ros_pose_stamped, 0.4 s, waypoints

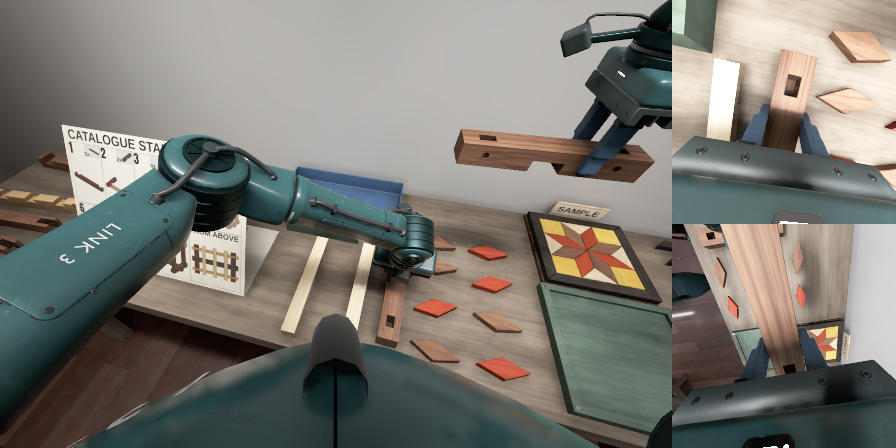R 441 -350 1125, 0 0 -100, 98 -18 0, 40. L 448 -141 822, 33 -10 -94, -28 -96 0, 40. Base. Head 0 48. Camera 108 0 1352, 67 0 -74, 0 -100 0
right_pose: {position: {x: 0.4414, y: -0.3496, z: 1.1254}, orientation: {x: -0.770, y: -0.638, z: -0.003, w: 0.001}}
right_gripper: {position: 0.0398}
left_pose: {position: {x: 0.4481, y: -0.1405, z: 0.8221}, orientation: {x: 0.975, y: -0.140, z: 0.173, w: 0.025}}
left_gripper: {position: 0.0398}
base: {forward: 0.0000, left: 0.0000, turn_left: 0.000}
head: {pan: -0.001, tilt: 0.837}

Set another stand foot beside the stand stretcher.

right_pose: {position: {x: 0.4413, y: -0.3494, z: 1.1261}, orientation: {x: -0.770, y: -0.638, z: -0.004, w: 0.002}}
right_gripper: {position: 0.0294}
left_pose: {position: {x: 0.4476, y: -0.1405, z: 0.8354}, orientation: {x: 0.975, y: -0.140, z: 0.173, w: 0.026}}
left_gripper: {position: 0.0013}
head: {pan: -0.003, tilt: 0.835}
